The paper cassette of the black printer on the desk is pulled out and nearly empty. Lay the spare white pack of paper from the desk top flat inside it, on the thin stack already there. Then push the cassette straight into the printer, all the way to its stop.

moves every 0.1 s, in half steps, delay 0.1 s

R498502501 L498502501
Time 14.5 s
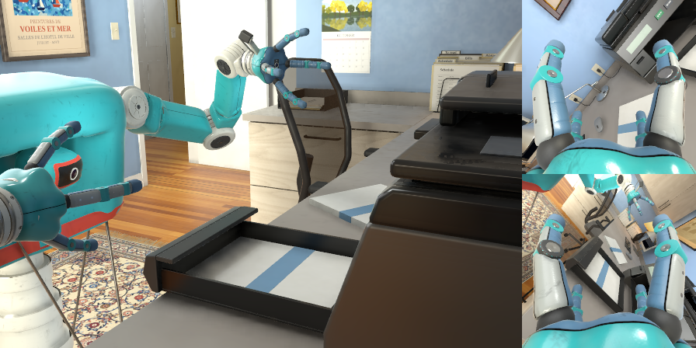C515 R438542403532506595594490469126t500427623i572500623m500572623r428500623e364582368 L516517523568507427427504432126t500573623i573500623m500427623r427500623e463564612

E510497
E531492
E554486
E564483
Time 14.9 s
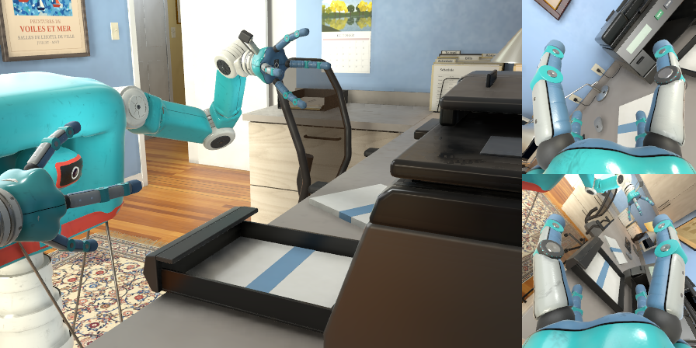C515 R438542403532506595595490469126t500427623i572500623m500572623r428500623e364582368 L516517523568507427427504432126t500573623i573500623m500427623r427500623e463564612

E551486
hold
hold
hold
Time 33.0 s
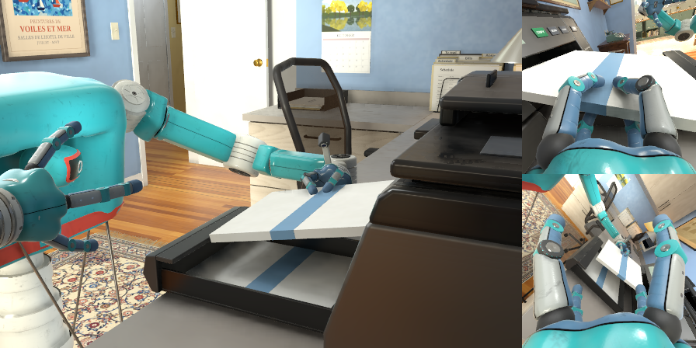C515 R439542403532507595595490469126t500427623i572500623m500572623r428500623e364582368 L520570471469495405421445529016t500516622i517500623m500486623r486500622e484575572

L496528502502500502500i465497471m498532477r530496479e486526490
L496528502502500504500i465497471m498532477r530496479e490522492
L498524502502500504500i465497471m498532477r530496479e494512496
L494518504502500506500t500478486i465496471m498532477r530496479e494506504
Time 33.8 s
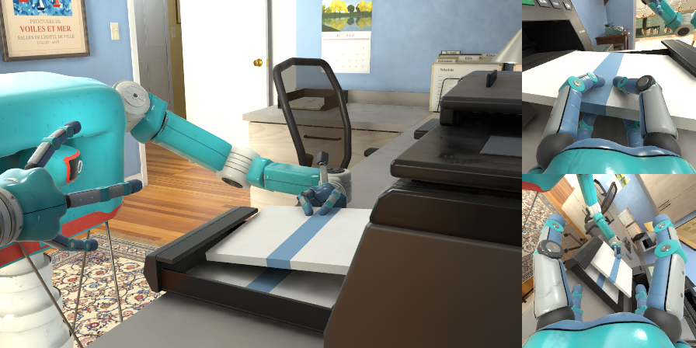C515 R439542403532506595595490469126t500427623i572500623m500572623r428500623e364582368 L517580473470499405425438524016t500516622i516500623m500486623r486500622e480581573

L480508512500500506500i465496470m498532477r530496478e490506518
L480506512498502504500i465496470m498532477r530496478e490506518
L480504512498502504500i465496470m498532477r530496478e490506518
L484502508506500500500i465496470m498532477r530496478e498492518
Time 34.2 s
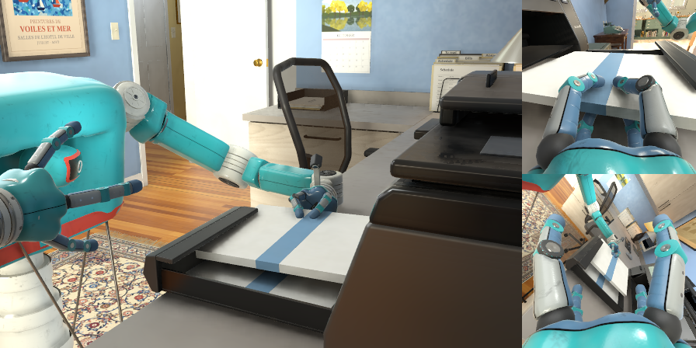C515 R439542403532506595595490469126t500427623i572500623m500572623r428500623e364582368 L513581475470499405429433523016t500516622i516500623m500486623r486500622e478582577

L494500502518498494500i465496470m498532477r530496478e512468520
L500500500518500494500i465496470m498532477r530496478
L500500500508500498500i465496471m498532477r529495480
Li465496470m498532477r530496478
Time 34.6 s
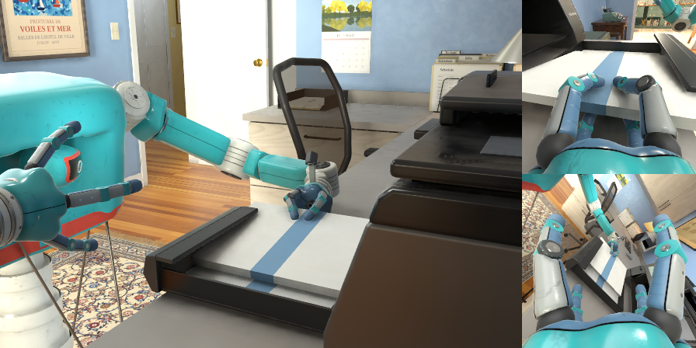C515 R438542403532506595595490469126t500427623i572500623m500572623r428500623e364582368 L512582476470511405429432515016t500516622i516500623m500486623r486500622e479577581

Li465496471m498532477r529495480
Li465496471m498532477r529495480
Li465496471m498532477r529495480
L500502502i465496470m498532477r529495479
L500504504i465496470m498532477r529495479
Li465496470m498531477r530495478
Li465496470m498531477r530495478
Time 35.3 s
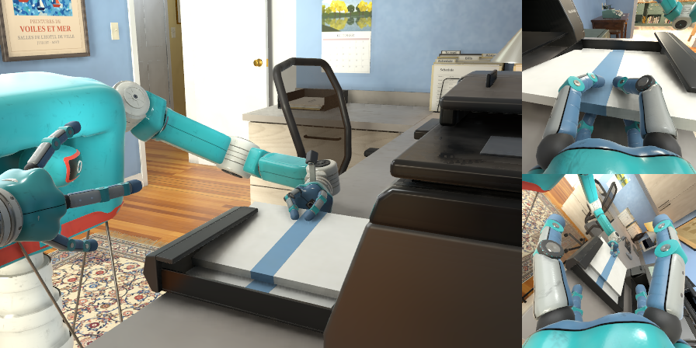C515 R438542403532506595595490469126t500427623i572500623m500572623r428500623e364582368 L512582476470511405428432514016t500516622i516500623m500486623r486500622e480577581

Li465496470m498531477r530495478
Li465496470m498531477r530495478
L500500502496500500500i465496470m498531477r530495478
Li465496470m498531477r530495478
Li465496470m498531477r530495478
Li465496470m498531477r530495478
Li465496470m498531477r530495478
Li465496470m498531477r530495479
Li465496470m498531477r530495479
Li465496470m498531477r530495479
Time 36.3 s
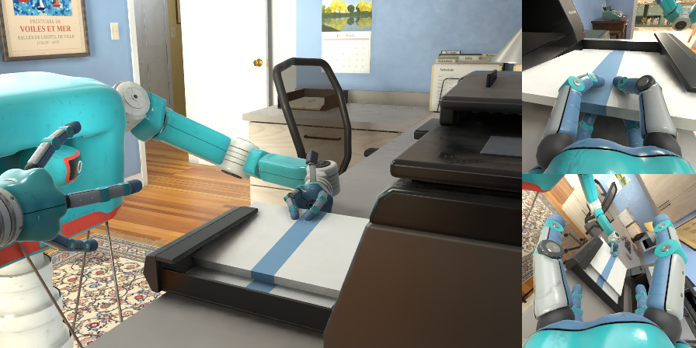C515 R438542403532506595595490469126t500427623i572500623m500572623r428500623e364582368 L512582476470511405429432515016t500516622i516500623m500486623r486500622e479577581

L498502500500500500500t500480487i467498474m498529480r528498481
Lt500491495i483498491m499514493r514497493
Lt500501500i501500500m500499500r499500500
Lt500502500i502500500m500498500r498500500
L498502502t500502500i502500500m500497500r497500500
